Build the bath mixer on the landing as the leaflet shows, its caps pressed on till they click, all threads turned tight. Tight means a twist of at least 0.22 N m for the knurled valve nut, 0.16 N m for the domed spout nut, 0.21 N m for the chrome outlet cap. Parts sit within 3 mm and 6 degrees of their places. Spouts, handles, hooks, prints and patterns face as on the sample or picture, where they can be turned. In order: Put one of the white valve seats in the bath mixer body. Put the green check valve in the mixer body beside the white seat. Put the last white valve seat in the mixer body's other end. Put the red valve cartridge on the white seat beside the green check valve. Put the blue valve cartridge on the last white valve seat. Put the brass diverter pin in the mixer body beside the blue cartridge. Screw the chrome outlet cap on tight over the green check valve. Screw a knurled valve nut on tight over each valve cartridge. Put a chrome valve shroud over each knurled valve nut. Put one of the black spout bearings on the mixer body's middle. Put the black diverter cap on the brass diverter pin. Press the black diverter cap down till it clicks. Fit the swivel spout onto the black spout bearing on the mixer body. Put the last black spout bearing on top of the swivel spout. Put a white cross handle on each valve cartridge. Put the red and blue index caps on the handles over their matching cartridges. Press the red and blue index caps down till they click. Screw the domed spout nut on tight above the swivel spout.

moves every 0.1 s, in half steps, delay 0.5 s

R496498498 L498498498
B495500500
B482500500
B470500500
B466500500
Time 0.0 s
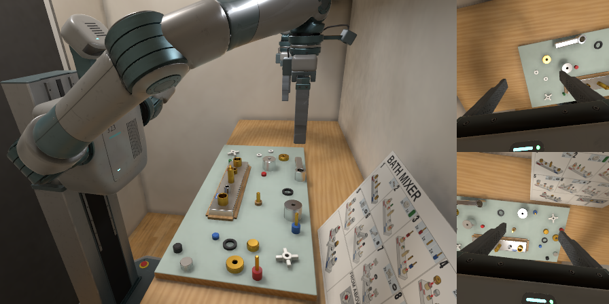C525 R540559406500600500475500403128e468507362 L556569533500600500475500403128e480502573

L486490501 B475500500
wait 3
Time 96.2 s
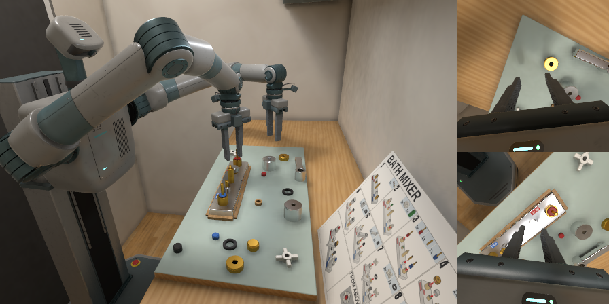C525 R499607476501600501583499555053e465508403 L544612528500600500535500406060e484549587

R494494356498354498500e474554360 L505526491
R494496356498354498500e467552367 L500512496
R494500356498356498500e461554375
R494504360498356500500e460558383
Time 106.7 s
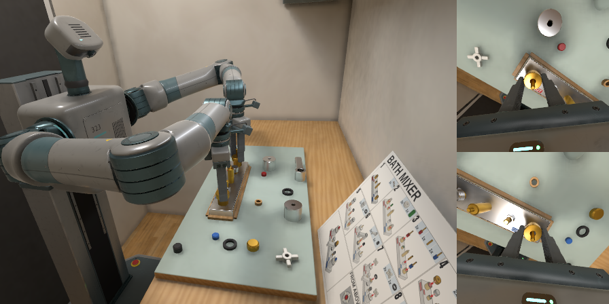C525 R490618430500600500511500401041e465548349 L503618493500600500552500415042e491547577

R498504500500654500500 L496504500500660500500
R498504500500654500500e496476502 L496504500500660500500
R498504500500652500500 L496502500500660500500
R498504500500652500500 L496502500500660500500e502512500
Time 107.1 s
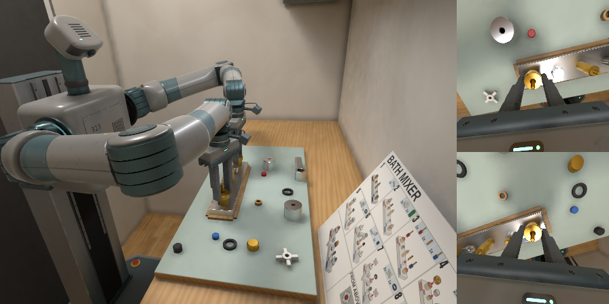C525 R490618430500600500429500429041e465544350 L503618493500600500462500407042e491548577

R498504500500652500500 L496502500500660500500
R498504500500652500500 L498502500500660500500
R498502500500652500500e497476508 L498502500500660500500e502512500
R500502500500652500500 L498502500500660500500
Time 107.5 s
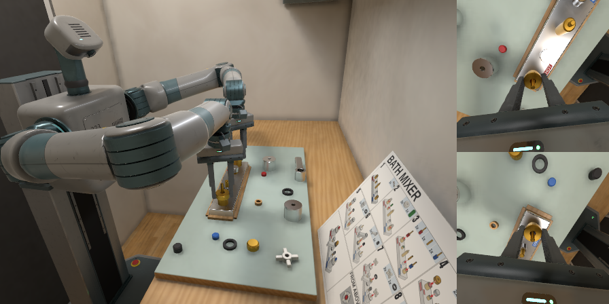C525 R490618430500600500400500501041e464541350 L503618493500600500406500466042e491550577

R500502500500654500500 L498502500500660500500
R500502500500654500500 L498502500500658500500e502510500
R500502500500654500500 L498502500500658500500
R500502500500652500500e495466513 L498502500500660500500
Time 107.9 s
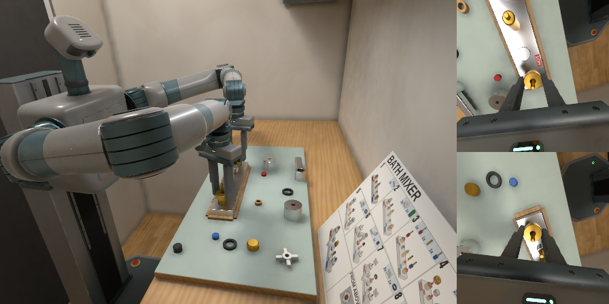C525 R490618430500600500431500572041e463537351 L503618493500600500412500547042e492552577

R500502500500652500500 L498502500500660500500
R500502500500652500500 L498502500498660500500
R500502498500654500500 L498502500500660500500e502510498
R500502498500646500500 L498502500500652500500
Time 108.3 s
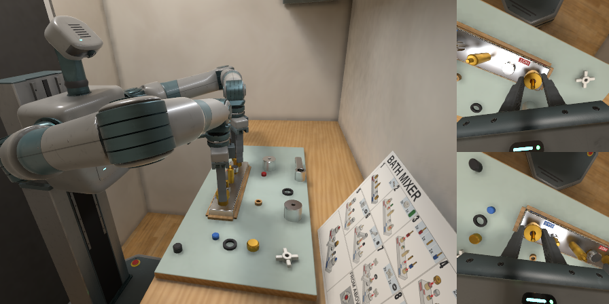C525 R490618430500600500493500600041e463533352 L503618493500600500465500594042e492554577

R500502498500608500500 L498502500500614500500
R498502498500566500500
hold
L498502500500512500500
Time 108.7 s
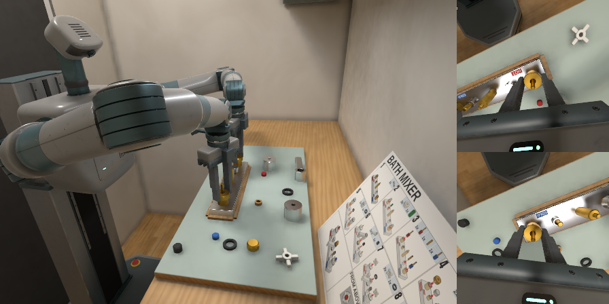C525 R490618430500600500573500568041e462528354 L503618493500600500555500584042e492555577

hold
hold
hold
R498502498500500500510 L498502500500500500510
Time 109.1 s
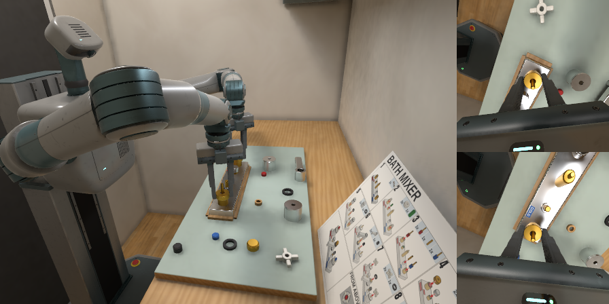C525 R490618430500600500599500515041e461524355 L503618493500600500593500536042e492556577

L498502500500500500509
hold
hold
R498498500500494500500 L496496498500494500500
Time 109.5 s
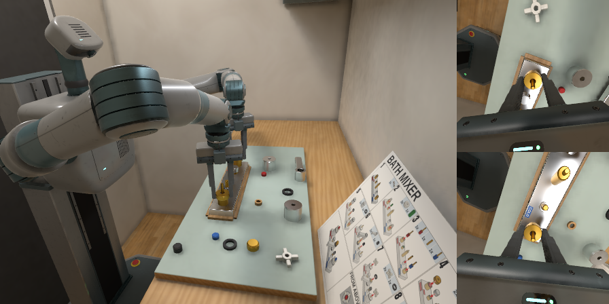C525 R490618430500600500600500507041e461523355 L503618493500600500596500528042e492556577

R498498500500456500500 L496498498500456500500
R498498500500410500500e507522493 L498498498500412500500
R498500498500374500500 L498498498500376500500
R498500496500354500500 L498498498500356500500e500488498
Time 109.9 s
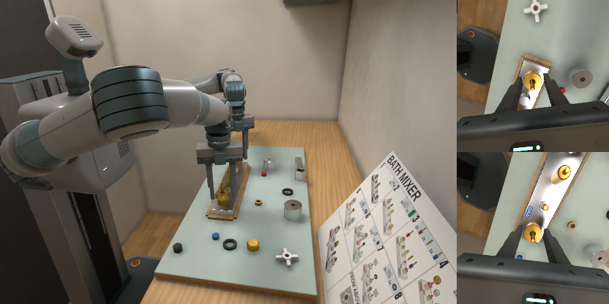C525 R490619430500600500600500507051e461523355 L503619493500600500596500528051e492556577

R498500498500348500500 L498498498500350500500
R498498498500346500500 L498498498500348500500
R498498500500344500500e507534489 L498498498500346500500
R498498500500344500500 L498498498500346500500
